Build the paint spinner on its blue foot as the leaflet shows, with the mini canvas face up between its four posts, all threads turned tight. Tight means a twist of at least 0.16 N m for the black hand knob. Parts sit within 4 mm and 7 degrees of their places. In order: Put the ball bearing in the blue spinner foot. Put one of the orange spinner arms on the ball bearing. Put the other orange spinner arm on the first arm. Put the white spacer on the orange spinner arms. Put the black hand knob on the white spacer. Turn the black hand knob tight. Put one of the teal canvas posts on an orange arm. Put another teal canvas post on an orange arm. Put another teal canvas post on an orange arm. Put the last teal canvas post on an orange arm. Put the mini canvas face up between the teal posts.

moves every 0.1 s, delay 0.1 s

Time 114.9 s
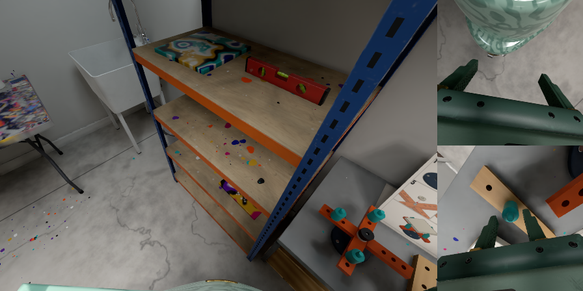C548 R635654251500600500476500597045e587601196 L438736236525596490464500407110e420611245

R500522500
R500511500
hold
hold
hold
R500500500500500500460
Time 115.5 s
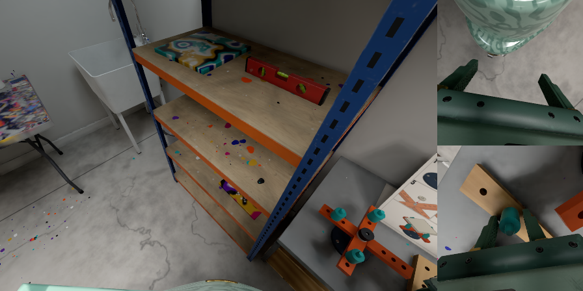C548 R635661251501600500476500597045e585602198 L438736236525596490464500407110e420611245

R500500500500500500460
R500499500500499500466
hold
R500493500500500500500
R499482501
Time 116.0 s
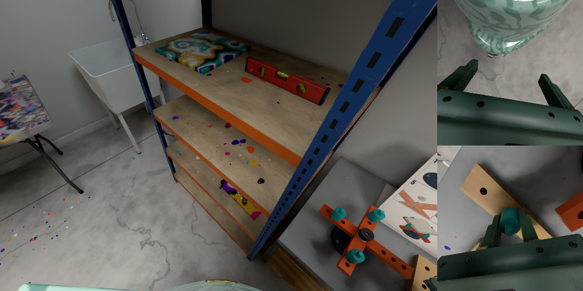C548 R635661251500600500475500597031e585602198 L438736236525596490464500407110e420611245

R497472506e504498501
R492467516
R487468528
R483472536
R481478540
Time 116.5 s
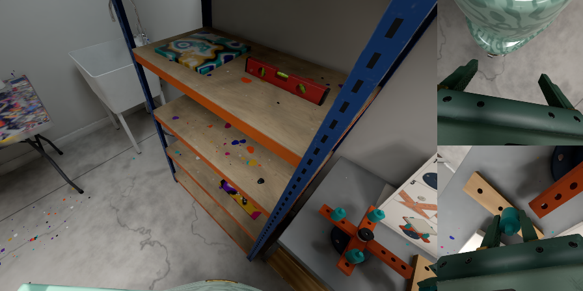C548 R631647259501600500475500597031e588602199 L438736236525596490464500407110e421611245

R481483540
R483491534
R488501524
R493506514
R497504506e495505506
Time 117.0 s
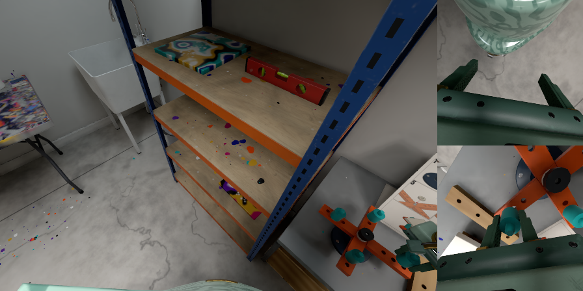C548 R623642275500600499475501597031e594602210 L438736236525596490464500407110e421611245

hold
hold
hold
R501501500
R502503501
R501507501
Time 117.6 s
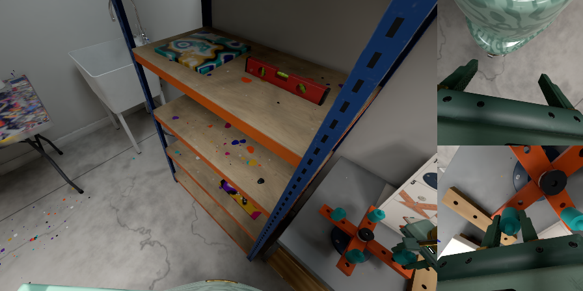C548 R622643276500600500475500597031e593603211 L438736236525596490464500407110e420611245

R500510500
R500512500
R500511500
hold
R499502499
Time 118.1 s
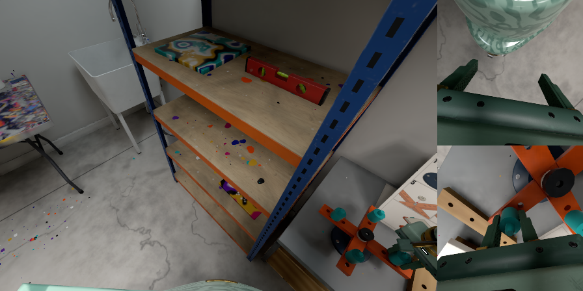C548 R623648277500600500475500597031e591604212 L438736236525596490464500407110e420611245

hold
hold
hold
R500500500500500500517
hold
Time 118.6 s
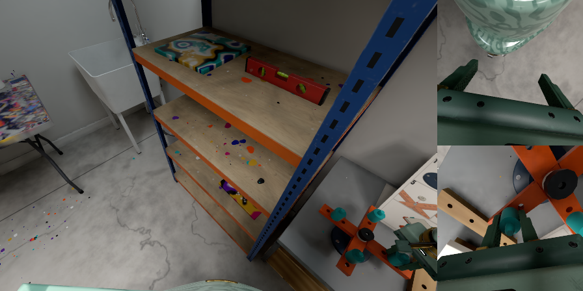C548 R623648276500600500475500597031e591604212 L438736236525596490464500407110e420611245

hold
hold
R500497500
R500485500
R501471499
R503460492500500499500e529479485
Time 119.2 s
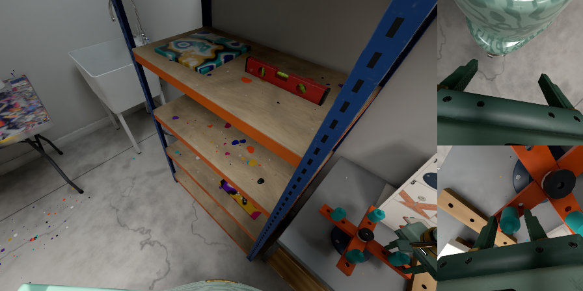C548 R623648276500600500475500597048e592604212 L438736236525596490464500407110e420611245

R505457484499498497506e540466474
R507468481495492490500e537463473
R508483481491485483505e526470480
R508491482489481478500
R509492480489480477506
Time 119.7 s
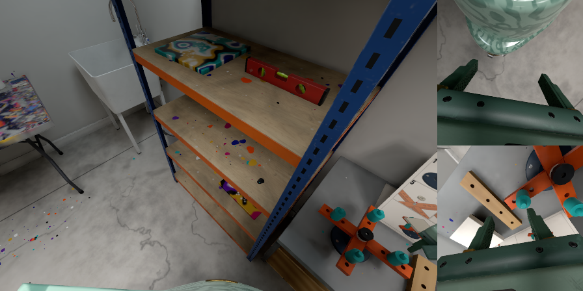C548 R625630269515599495466510593059e607590202 L438736236525596490464500407110e421611245

R510492478489480477500
R510493476489481477505
R510493476489481476500
R510493476489480476505
R510493476489480476500e517464482
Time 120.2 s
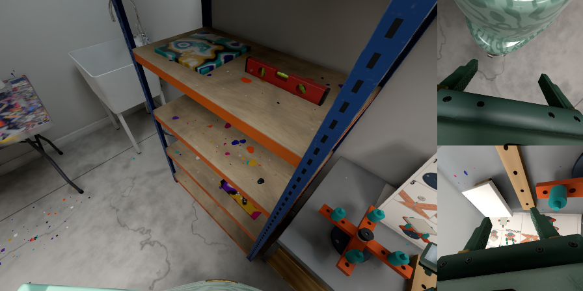C548 R630627258557581490448546572070e608583191 L438736236525596490464500407110e421611245

R509493476489481476506e519463489
R508493478489481476500
R508493480489480476505
R507493482489480476500
R505493484490481477506
